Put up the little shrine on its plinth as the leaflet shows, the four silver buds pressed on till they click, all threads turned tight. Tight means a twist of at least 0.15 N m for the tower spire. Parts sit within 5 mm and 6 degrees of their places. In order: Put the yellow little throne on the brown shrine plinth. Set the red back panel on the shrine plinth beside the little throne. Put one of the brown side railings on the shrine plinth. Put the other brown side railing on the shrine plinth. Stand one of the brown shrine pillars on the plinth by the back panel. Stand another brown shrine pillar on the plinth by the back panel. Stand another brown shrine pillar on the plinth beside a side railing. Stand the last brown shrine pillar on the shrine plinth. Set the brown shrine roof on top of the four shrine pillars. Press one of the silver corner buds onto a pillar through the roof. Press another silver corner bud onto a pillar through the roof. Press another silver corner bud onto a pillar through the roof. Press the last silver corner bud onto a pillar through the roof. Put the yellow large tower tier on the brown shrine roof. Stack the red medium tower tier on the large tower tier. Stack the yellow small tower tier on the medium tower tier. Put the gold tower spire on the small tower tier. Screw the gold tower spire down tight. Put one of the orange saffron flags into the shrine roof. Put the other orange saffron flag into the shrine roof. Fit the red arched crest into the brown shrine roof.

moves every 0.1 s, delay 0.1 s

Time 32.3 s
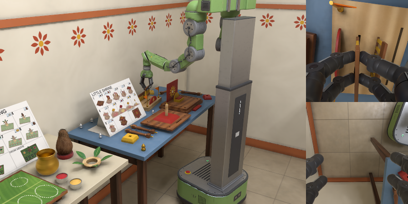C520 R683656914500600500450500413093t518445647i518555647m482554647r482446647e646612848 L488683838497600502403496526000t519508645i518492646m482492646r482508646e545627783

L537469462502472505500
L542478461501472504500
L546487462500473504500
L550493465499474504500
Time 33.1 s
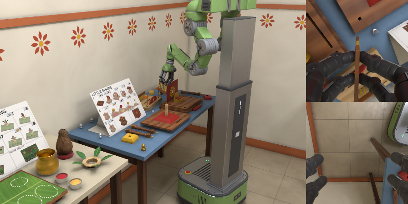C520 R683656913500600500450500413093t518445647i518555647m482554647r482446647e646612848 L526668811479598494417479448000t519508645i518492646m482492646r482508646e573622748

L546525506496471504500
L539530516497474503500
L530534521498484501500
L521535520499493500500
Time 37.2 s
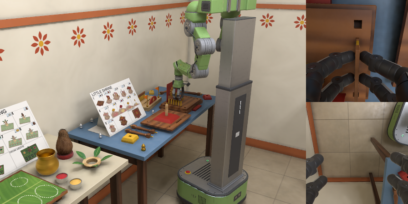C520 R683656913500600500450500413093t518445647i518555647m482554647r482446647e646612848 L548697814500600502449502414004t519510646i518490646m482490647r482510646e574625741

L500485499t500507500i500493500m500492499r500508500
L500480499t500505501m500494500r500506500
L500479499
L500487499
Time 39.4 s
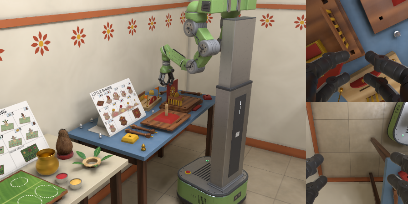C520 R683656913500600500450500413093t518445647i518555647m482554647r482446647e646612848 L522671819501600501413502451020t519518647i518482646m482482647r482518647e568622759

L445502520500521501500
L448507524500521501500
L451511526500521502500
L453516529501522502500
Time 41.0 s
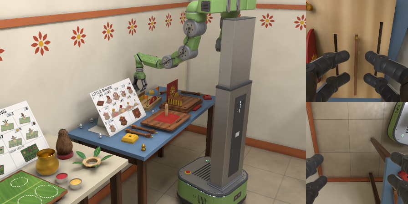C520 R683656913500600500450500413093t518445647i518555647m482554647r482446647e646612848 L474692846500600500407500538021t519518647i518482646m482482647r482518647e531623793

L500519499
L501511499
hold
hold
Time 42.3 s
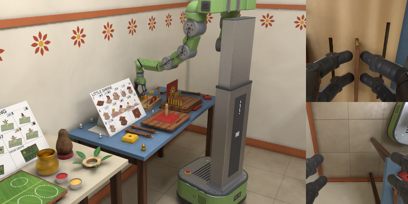C520 R683656913500600500450500413093t518445647i518555647m482554647r482446647e646612848 L474701846499600500407499538008t519511647i518487646m482489647r482512647e531624794

Lt500500499i500505500m500501499r500495500
Lt500501499i500505500r500499500
Lt500493497i500507497m500511495r500491496
Lt500481492i500521489m500526487r500477487
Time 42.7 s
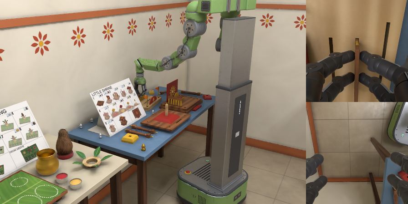C520 R683656913500600500450500413093t518445647i518555647m482554647r482446647e646612848 L474701846499600500407499538004t519510647i518490647m482490647r482509648e531624794

Lt500473485i500533478m500537476r500464476
L500498499t500472483i500536475m500539473r500462473
L500491499r500463474
L500483499
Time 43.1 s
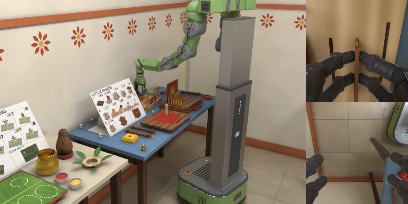C520 R683656914500600500450500413093t518445647i518555647m482554647r482446647e646612848 L474701846500600500407499538000t519507646i518492646m482492646r482507646e531624794

L501478499500498499500
L502474500500494498500t500474484
L506464504500489497500
L512455509499484496500
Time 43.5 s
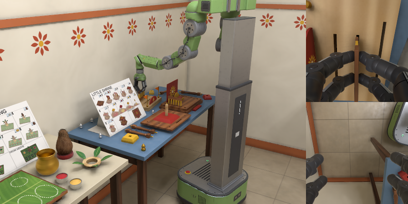C520 R683656913500600500450500413093t518445647i518555647m482554647r482446647e646612848 L475692846500600501406500534000t519507646i518492646m482492646r482507646e531623793

L521450514499482496500
L530450517500483496500
L538454518500484496500
L543458518500485495500
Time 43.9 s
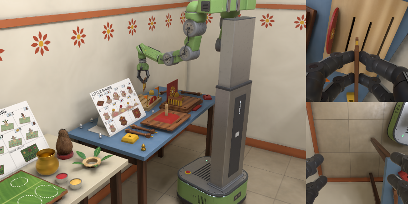C520 R683656914500600500450500413093t518445647i518555647m482554647r482446647e646612848 L483672852505600502401504511000t519507646i518492646m482492646r482507646e534616795

L548463517501485495500
L551468516501486496500
L555475515500486496500
L558480514501486495500
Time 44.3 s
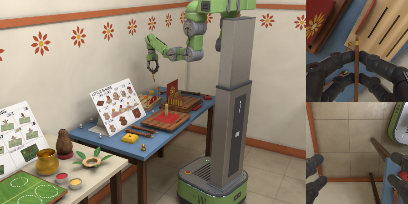C520 R683656914500600500450500413093t518445647i518555647m482554647r482446647e646612848 L503655860508600505401509489000t519507646i518492646m482492646r482507646e542609795

L560486511501486495500
L562492509501486496500
L563500506502485496500
L562507503502485496500
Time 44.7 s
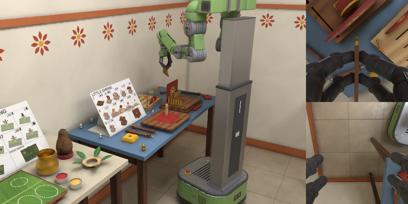C520 R683656914500600500450500413093t518445647i518555647m482554647r482446647e646612848 L529649866511599508406514468000t519507646i518492646m482492646r482507646e553605792

L561515499502484496500
L558523496503484496500i500536474m500538474
L553532491503483496500
L546540487503482496500
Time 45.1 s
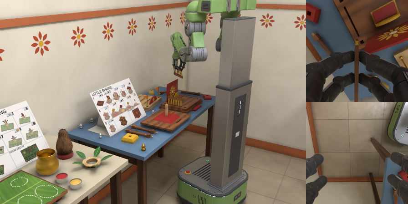C520 R683656914500600500450500413093t518445647i518555647m482554647r482446647e646612848 L555655867513598515417519448000t519507646i518492646m482492646r482507646e562609784

L537547484504481497500
L528552482504481497500
L518551483504481497500
L509547486505482498500
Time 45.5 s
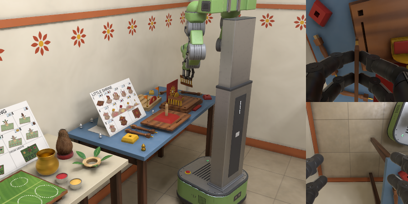C520 R683656913500600500450500413093t518445647i518555647m482554647r482446647e646612848 L572675862511597523436524428000t519507646i518492646m482492646r482507646e567618770

L504538491504488499500
L501526495502495499500
L499513498
L499505499
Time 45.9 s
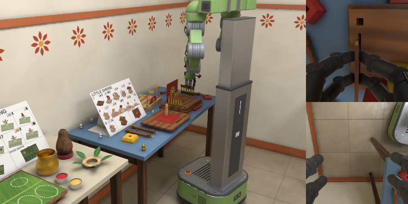C520 R683656913500600500450500413093t518445647i518555647m482554647r482446647e646612848 L575691858508595529450529418000t519507646i518492646m482492646r482507646e567623764

hold
hold
hold
hold
L499503499
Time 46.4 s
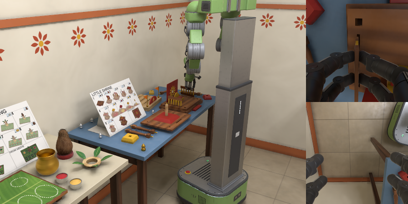C520 R683656913500600500450500413093t518445647i518555647m482554647r482446647e646612848 L575692858509595529450529418000t519507646i518492646m482492646r482507646e567623763

L499506499500501501500m500538476
L500505500
L501502501
L501501501
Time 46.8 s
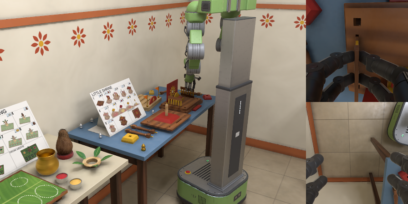C520 R683656914500600500450500413093t518445647i518555647m482554647r482446647e646612848 L575694859508595529449529419000t519507646i518492646m482492647r482507646e567624764

L501500500
L500500499
L500500498499500500500
L500500498497500501500
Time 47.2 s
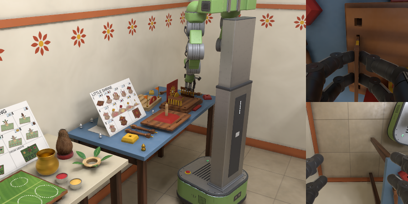C520 R683656913500600500450500413093t518445647i518555647m482554647r482446647e646612848 L575694859508596528449528419000t519507646i518492646m482492647r482507646e567624765

L500500500495499503500
L504500504491499506500
L508500507488500508500
L508499508487500507500
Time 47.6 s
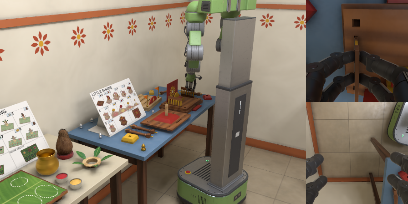C520 R683656913500600500450500413093t518445647i518555647m482554647r482446647e646612848 L576695860502598518448517416000t519507646i518492646m482492647r482507646e568623770

L506499507488500505500
L502500505491500502500
L499500504494500499500
L497500502496500497500
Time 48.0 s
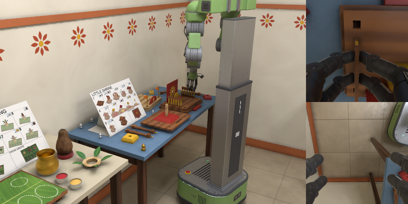C520 R683656914500600500450500413093t518445647i518555647m482554647r482446647e646612848 L578695863496600503448500415000t519507646i518492646m482492647r482507646e570620784

L497501501498500497500
L498501500499500498500
hold
Lt500475485i500537473m500538475r500463473
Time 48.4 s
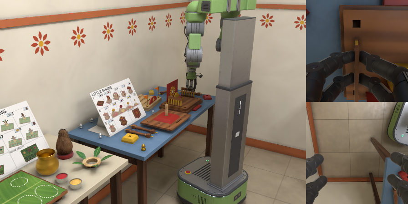C520 R683656913500600500450500413093t518445647i518555647m482554647r482446647e646612848 L577696864500600499448499415000t519507646i518492646m482492647r482507646e570619788

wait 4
L500499498
hold
L500499499
L500499499
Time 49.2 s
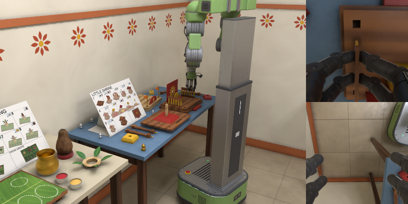C520 R683656914500600500450500413093t518445647i518555647m482554647r482446647e646612848 L577695863500600500448499415000t519507646i518492646m482492647r482507646e569619788

hold
L500501499t500487494i500521489m500521490r500479489
L500505499t500499500i500501500m500501500r500499500
L500506499t500501500i500499500m500499500r500501500
Lt500501500i500499500m500499500r500501500
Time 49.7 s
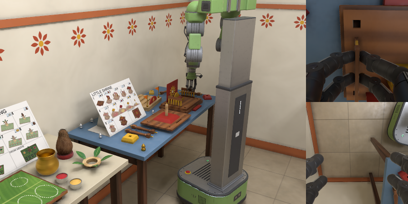C520 R683656914500600500450500413093t518445647i518555647m482554647r482446647e646612848 L577696864500600499448499415001t519508647i518491646m482492647r482509647e570620788

L500500498t500502499i500499499m500499499r500501499
Lt500502499i500498499m500498499r500502499
L500495498t500508499i500492499m500491499r500508499
L500488499t500507500i500493500
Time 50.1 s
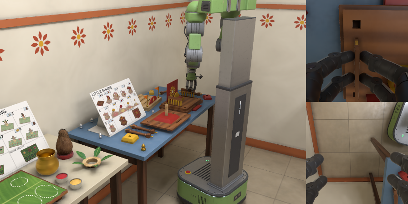C520 R683656914500600500450500413093t518445647i518555647m482554647r482446647e646612848 L577697863500600499448499415006t519511646i518489646m482489647r482511647e569620788

L500482499i500496501m500494500r500505501
L500478499i500499501m500498500
L500482499
hold
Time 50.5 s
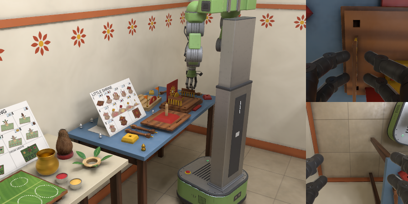C520 R683656914500600500450500413093t518445647i518555647m482554647r482446647e646612848 L577690863500600500448500415019t519517646i518483646m482482647r482518647e569618787

hold
Lr500500499
hold
hold
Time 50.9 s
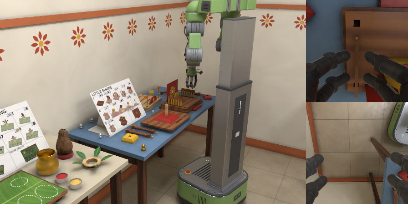C520 R683656914500600500450500413093t518445647i518555647m482554647r482446647e646612848 L577688863500600499448499415019t519517646i518483647m482482647r482517647e569617787

L496487499t500506500i500494500m500495500r500506500
L490473498500499500500t500507500i500492500m500493500r500507500
L476465496500496500500
L462464494500493500500
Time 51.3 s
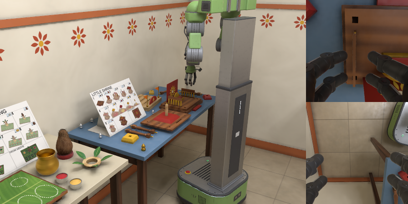C520 R683656914500600500450500413093t518445647i518555647m482554647r482446647e646612848 L574681863500600500449500414030t519523646i518477647m482477647r482522646e569615787

L452466491499485500500i500499500r500502500
L447471487498477501500
L444476484498474501500
L442480481498475501500
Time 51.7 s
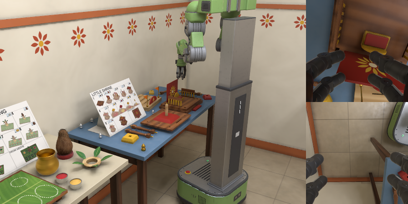C520 R683656913500600500450500413093t518445647i518555647m482554647r482446647e646612848 L552667859500600499473499404033t519524646i518475647m482475647r482525646e564609784

L442484478498476501500
L443486475498476501500
L445489471498477501500
L446491468498478500500
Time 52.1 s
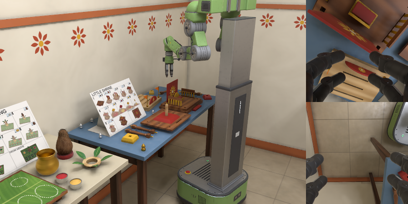C520 R683656914500600500450500413093t518445647i518555647m482554647r482446647e646612848 L528660849501600497509497400033t519524646i518475647m482475647r482525646e559605781

L447493464498477500500
L449495461498477501500
L452498457498478501500
L455499455499478500500
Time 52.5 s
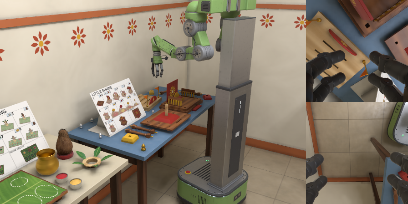C520 R683656914500600500450500413093t518445647i518555647m482554647r482446647e646612848 L506658833503600495541494409033t519524646i518475647m482475647r482525646e553605778

L458501452499478500500
L461502448498478500500
L466504446498478500500
L469506444498478500500
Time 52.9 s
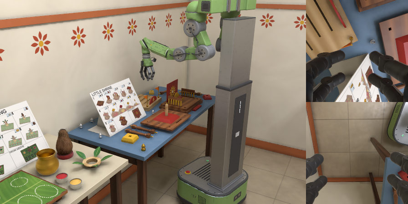C520 R683656913500600500450500413093t518445647i518555647m482554647r482446647e646612848 L488658812506600495568492427033t519524646i518475647m482475647r482525646e549605773

L474508442498478500500
L478509440499478500500
L483511439499478500500
L487512438499479500500
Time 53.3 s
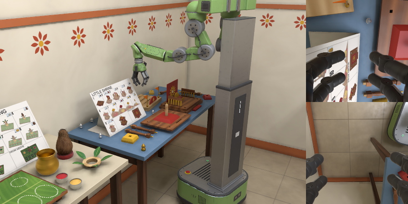C520 R683656913500600500450500413093t518445647i518555647m482554647r482446647e646612848 L478662787509600496588491453033t519524646i518475647m482475647r482525646e546605768

L491514438499479499500
L494515437498478499500
L498516437498478500500
L502516438499479500500
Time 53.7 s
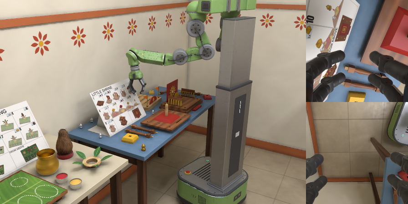C520 R683656913500600500450500413093t518445647i518555647m482554647r482446647e646612848 L475668761511599499598489484033t519524646i518475647m482475647r482525646e545607762

L506517439499479499500
L509519439499478499500
L512520440499477499500
L515521441499477499500
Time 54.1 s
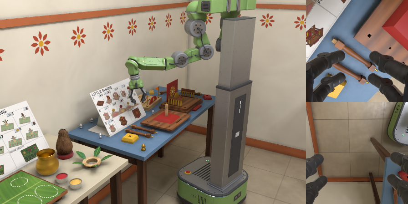C520 R683656913500600500450500413093t518445647i518555647m482554647r482446647e646612848 L478676735513599503598487516033t519524646i518475647m482475647r482525646e544610755

L518523442499477499500
L521525444500476499500
L523528447500473499500
L524531451499471499500
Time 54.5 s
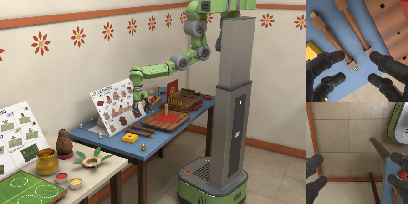C520 R683656913500600500450500413093t518445647i518555647m482554647r482446647e646612848 L486686711513599509586484549033t519524646i518475647m482475647r482525646e542612747

L523533460499471499500
L520532471500471500500
L514527483500476500500
L508521493499482500500
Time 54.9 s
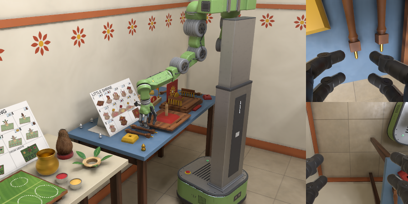C520 R683656913500600500450500413093t518445647i518555647m482554647r482446647e646612848 L495700696510598515557482580033t519524646i518475647m482475647r482525646e542616738

L503512499499490500500
hold
hold
hold
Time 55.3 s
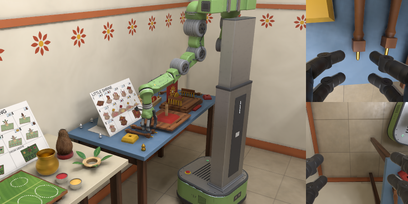C520 R683656913500600500450500413093t518445647i518555647m482554647r482446647e646612848 L496704695508598516547482587033t519524646i518475647m482475647r482525646e542617736

hold
hold
hold
L501500500
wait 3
L501510503500499500500
L502520506
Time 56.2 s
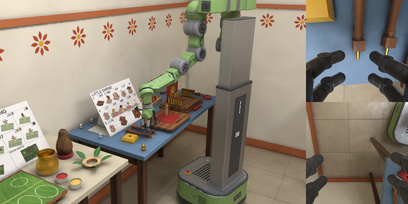C520 R683656913500600500450500413093t518445647i518555647m482554647r482446647e646612848 L496704695508598515547483587033t519524646i518475647m482475647r482525646e543617737

L503524506
L503524505
L502520504
L502514502
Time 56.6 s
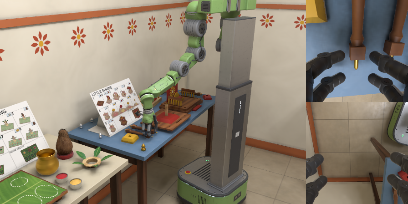C520 R683656913500600500450500413093t518445647i518555647m482554647r482446647e646612848 L497714697509598516546482587033t519524646i518475647m482475647r482525646e542621737

L501507501
L500502500
hold
hold
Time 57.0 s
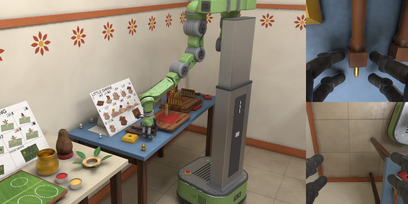C520 R683656913500600500450500413093t518445647i518555647m482554647r482446647e646612848 L497718698508598516546482587033t519524646i518475647m482475647r482525646e542622736

Lt500498500i500503500m500503500r500498500
Lt500496500i500505500m500505500r500496500
Li500505500r500496500
Lt500496500i500505500m500505500r500496500
Lt500496500i500505500m500505500r500496500
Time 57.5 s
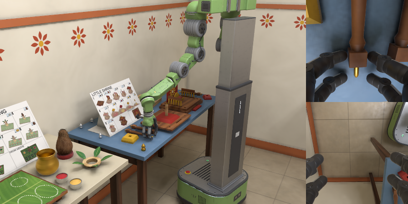C520 R683656913500600500450500413093t518445647i518555647m482554647r482446647e646612848 L497718698508598515546482587026t519521646i518479647m482479647r482522646e542622736

Lt500496500r500496500
Lt499500500i500502499m500501500r500499500
Lt500498499i500505498m500503499r500497499
L500498500r500498499
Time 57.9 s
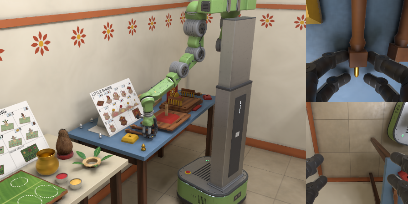C520 R683656913500600500450500413093t518445647i518555647m482554647r482446647e646612848 L497718698508598515546483587022t518520647i518481647m482483647r482518646e542622736

L498488500t500496499i500506499m500504499r500497499
L496476499500500501500i500505499
L492467500500500502500
L487461501501500502500
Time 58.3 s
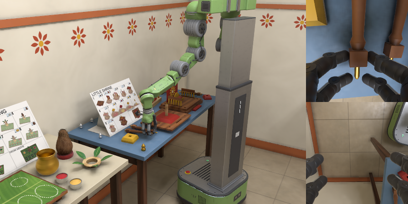C520 R683656913500600500450500413093t518445647i518555647m482554647r482446647e646612848 L496711698507599515546483587021t518519646i518482647m482487646r482516645e543620737

L481456504501500502500
L475454506501500502500
L469457510501500502500
L463461513501500503500
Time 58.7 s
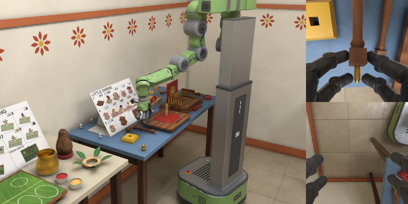C520 R683656913500600500450500413093t518445647i518555647m482554647r482446647e646612848 L487692700503599515547485587021t518519646i518482647m482487645r482515645e542614739

L459468517502500503500
L456474519502500503500
L459482519501500503500
L465489517
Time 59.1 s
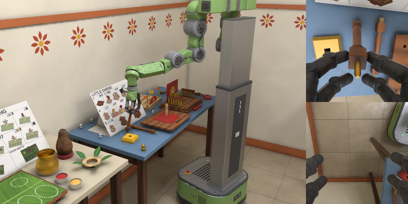C520 R683656913500600500450500413093t518445647i518555647m482554647r482446647e646612848 L468679707499599517547486587021t518519646i518482647m482487645r482515645e534606738

L481496510
L494498503
hold
L502499500501500502500
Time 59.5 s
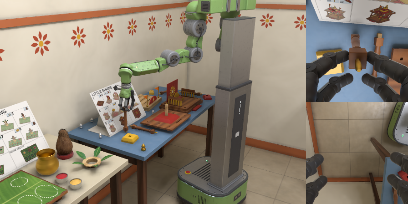C520 R683656913500600500450500413093t518445647i518555647m482554647r482446647e646612848 L461677711499599517547486587021t518519646i518482647m482487645r482515645e528604738

hold
hold
L499493505499506500500t500495498i499507497m500502499r500498499
L497486512499512500500t500490497i499514495m500509497r500491497
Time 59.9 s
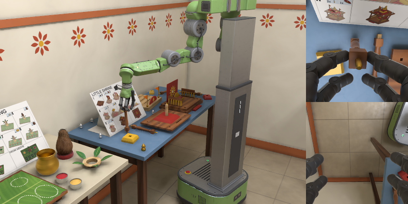C520 R683656913500600500450500413093t518445647i518555647m482554647r482446647e646612848 L461677711497598517548486586020t518519646i518482647m482487645r482515645e528604738

L498479525499515501500t500485494i499522491m500516492r500483493
L502475536499516501500t500484493i499524490m500516492r500483493
L506473542499516501500t500483493i499525489m500512494e512499520
L508473545500515500500i499524489
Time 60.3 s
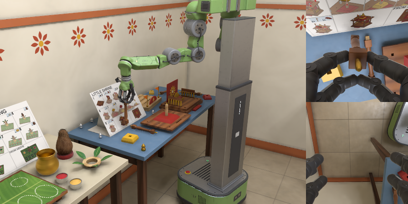C520 R683656913500600500450500413093t518445647i518555647m482554647r482446647e646612848 L460668723500599515567489573018t518517646i518483646m482495642r482506642e530602744

L509475547500513500500i499525489
L509477547500513500500i499525489
L511480547500512500500i499525490
L511480548500511500500i499524490
